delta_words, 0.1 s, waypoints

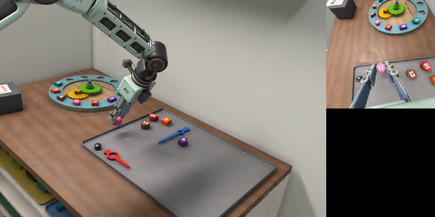R -108 558 995, -40 87 30, 60 0 80, 30. Base. Camera 639, 4 46 89, 100 -8 0

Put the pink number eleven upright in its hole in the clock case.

R up 5 ccw 1 close 29 B500499500
